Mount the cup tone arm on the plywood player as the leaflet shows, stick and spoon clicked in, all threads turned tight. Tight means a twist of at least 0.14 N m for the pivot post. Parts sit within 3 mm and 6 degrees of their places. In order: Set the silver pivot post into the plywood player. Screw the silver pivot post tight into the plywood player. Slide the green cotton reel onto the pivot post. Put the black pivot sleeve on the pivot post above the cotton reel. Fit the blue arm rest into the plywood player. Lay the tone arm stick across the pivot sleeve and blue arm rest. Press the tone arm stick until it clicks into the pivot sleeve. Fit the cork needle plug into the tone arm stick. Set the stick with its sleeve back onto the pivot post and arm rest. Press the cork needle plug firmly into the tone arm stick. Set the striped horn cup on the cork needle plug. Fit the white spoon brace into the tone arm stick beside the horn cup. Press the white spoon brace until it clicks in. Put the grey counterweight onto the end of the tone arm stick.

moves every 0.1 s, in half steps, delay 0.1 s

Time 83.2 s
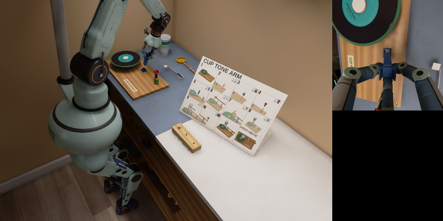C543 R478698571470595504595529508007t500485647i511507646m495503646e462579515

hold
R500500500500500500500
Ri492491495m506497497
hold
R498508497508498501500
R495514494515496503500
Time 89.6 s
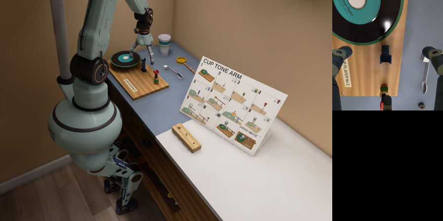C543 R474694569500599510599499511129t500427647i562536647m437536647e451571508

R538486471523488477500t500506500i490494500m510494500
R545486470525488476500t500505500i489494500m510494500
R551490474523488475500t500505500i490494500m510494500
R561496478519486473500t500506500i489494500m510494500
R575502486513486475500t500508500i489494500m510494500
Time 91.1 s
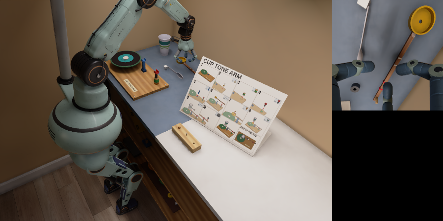C543 R537705578507599509588489546036t500469634i520512633m479512633e478592519

R556542528487494510500t500505499
R525542513495498504500t500498502i499500500m501499500
R508526507t500497500i496498498m504498498
R501506502499500498500t500503499i500501500m501500500
Ri501500500m500501500
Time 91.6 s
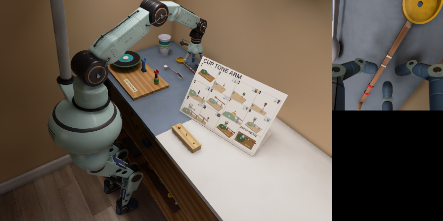C543 R547714583500600500587500549031t500472634i518511632m481511632e490616528

Ri502501501
hold
hold
R501522502501498502500
R502544503501496502500
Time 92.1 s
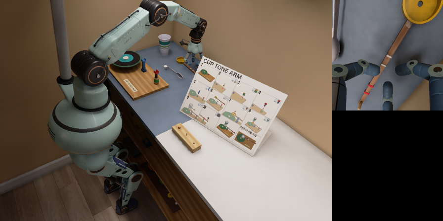C543 R547714583500600500587500549029t500477632i520511632m481512632e490615529

R502552503
R501548502
R499542498
R500528500
R500514500
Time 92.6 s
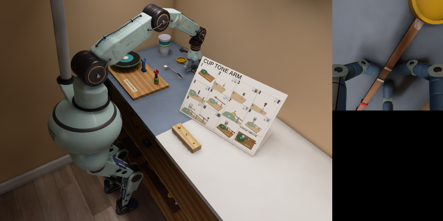C543 R547726583499600500586500551029t500477632i520511632m481512632e492623530

hold
R500508500500500500500t500499501m499500501
hold
Rt500504501i497499501m503498501
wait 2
Rt500503501i496498501m504498501
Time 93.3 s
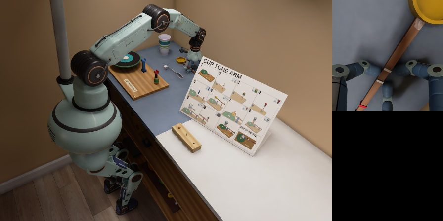C543 R547727583500600501586500551026t500479632i519510632m481511632e492623531

R499508498t500503501
Ri496498501m504498501
Rt500498501i496498501m504498501
Ri501500500m504497500
Rt500498500m504497500
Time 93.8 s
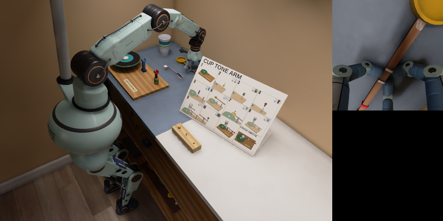C543 R547727583500600501586499551017t500483632i514508632m486508632e492623530

Rm504497500
hold
Ri501501501m503497501
Rm503497501
Rm503497501
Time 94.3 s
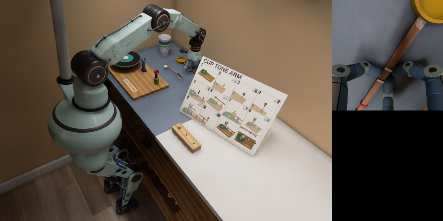C543 R547727583500600501586499551015t500481632i515508632m491506632e492623530

Rm504497501
Rt500502500i498499500m501499499
Rt500504499i496498498m503497498
hold
R498504501t500504499m503496498
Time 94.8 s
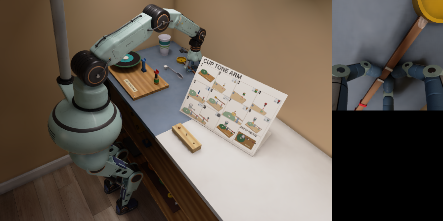C543 R547727583500600501586500551012t500481632i513507631m493506632e492623530

R496484501500500500500
R492460499503500498500
R472438493511498492500
R449432486519498483500
R433438481524498479500
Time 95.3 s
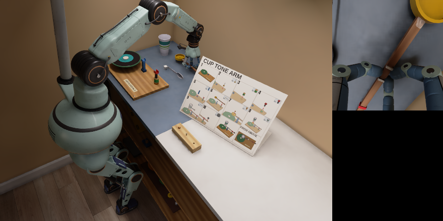C543 R545720583503600504586495551011t500482632i511507630m493506632e489613528

R426448478524498479500
R419452476525500481500
R415450477524498482500
R413452475519498485500t500504498i500499501m502495497
R411456475514498492500
